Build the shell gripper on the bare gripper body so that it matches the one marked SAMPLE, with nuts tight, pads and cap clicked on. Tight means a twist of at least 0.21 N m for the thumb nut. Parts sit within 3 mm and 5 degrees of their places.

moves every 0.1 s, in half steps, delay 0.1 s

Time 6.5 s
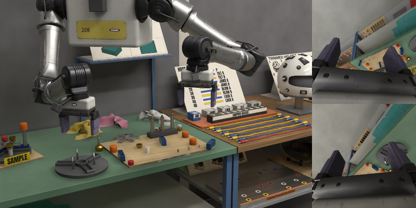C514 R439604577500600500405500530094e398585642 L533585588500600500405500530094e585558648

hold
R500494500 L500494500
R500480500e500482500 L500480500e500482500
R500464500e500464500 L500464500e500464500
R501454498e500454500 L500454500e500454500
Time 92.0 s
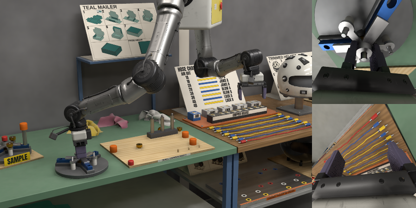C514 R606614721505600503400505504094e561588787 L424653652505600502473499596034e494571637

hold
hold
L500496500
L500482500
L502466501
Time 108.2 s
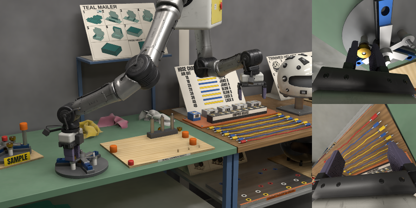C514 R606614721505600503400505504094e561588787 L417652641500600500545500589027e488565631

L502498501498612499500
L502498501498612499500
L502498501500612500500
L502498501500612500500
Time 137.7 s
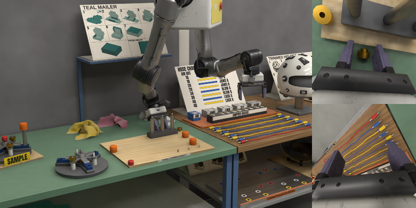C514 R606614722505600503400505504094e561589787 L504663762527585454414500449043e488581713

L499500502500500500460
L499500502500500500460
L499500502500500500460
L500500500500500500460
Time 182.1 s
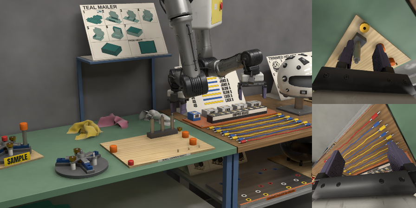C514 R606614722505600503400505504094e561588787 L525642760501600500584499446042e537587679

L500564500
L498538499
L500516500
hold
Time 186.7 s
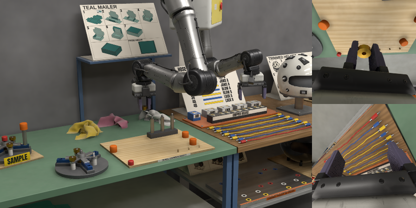C514 R606614721505600503400505504094e561589787 L483621708500600501595499532026e541580651

L415520394500450500500e480498487
L415524394500450500500e474502493
L417528395499450502500
L417532398499450502500
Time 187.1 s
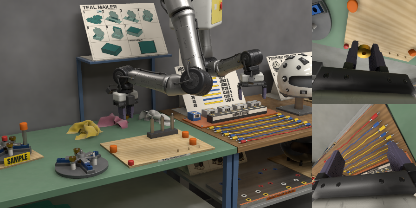C514 R606614721505600503400505504094e561588787 L464626686500600501577499564026e537579647

L417536398499450502500
L417544398498452499500
L422550405498456499500
L437556424499464502500
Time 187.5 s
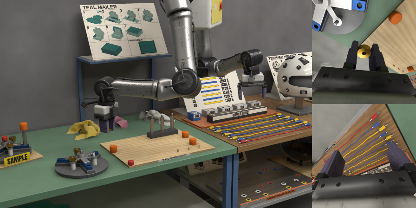C514 R606614721505600503400505504094e561588787 L447634664500600501549499587026e527581648

L456558445499474502500
L479550473497486501500
L493534493
L501518503500500500500
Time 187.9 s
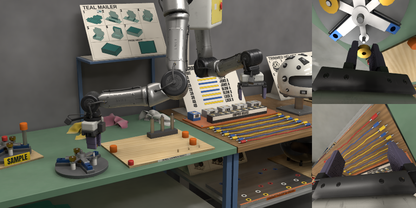C514 R606614721505600503400505504094e561588787 L437645651500600501530499595026e517582650

L502506501
hold
hold
hold
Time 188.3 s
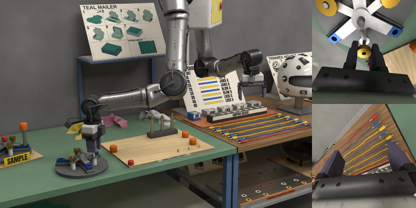C514 R606614721505600503400505504094e561588787 L437647652500600501530499595026e516582650

L499502502
L499504502
L499510502
L500516500
L500520500
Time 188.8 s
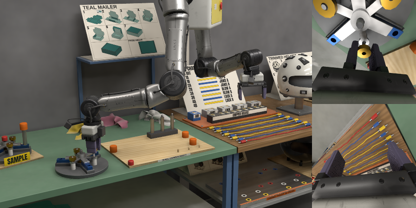C514 R606614721505600503400505504094e561588787 L436648652500600501530500595026e516582651

L500518500
L500510500
hold
hold
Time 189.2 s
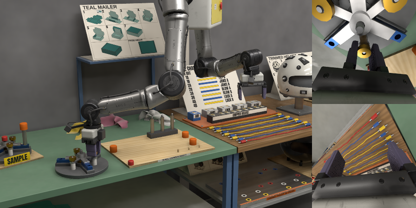C514 R606614721505600503400505504094e561588787 L436651652500600501530500595026e515583651

L502502501500544500500e498492480
L502502501500588500500
L502502501500606500500
L502500501499606502500
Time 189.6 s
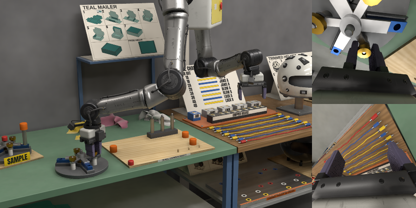C514 R606614721505600503400505504094e561588787 L436651652500600501565500576026e514581647

L502500501499606502500
L502500501499608502500
L502500501499608502500e475468457
L502500501499606502500
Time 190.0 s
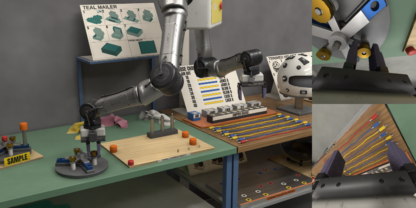C514 R606614721505600503400505504094e561589787 L436651652500600501600500507026e510573634

L502500501499606502500
L502500501499608502500
L502500501499608502500e471470471
L502500501499606502500
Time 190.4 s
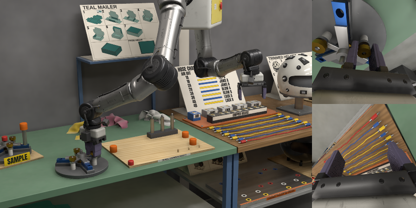C514 R606614721505600503400505504094e561588787 L436651652500600501576501435026e503566626

L502500501499606502500
L502500501499606502500
L502500501500608500500
L502500501500600500514e478478486
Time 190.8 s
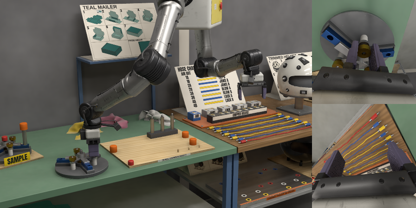C514 R606614721505600503400505504094e561588787 L436652652499600500508500400026e497560621

L502500501500564500508
L503500499500524500500
hold
hold
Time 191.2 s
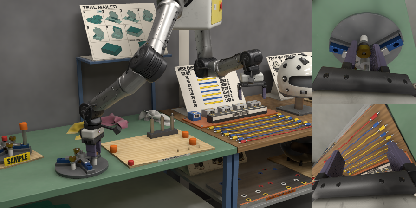C514 R606614721505600503400505504094e561589787 L437652652500600500470500405034e494557619

hold
L499500502500492500500
L499500502500454500500
L499500502500412500500
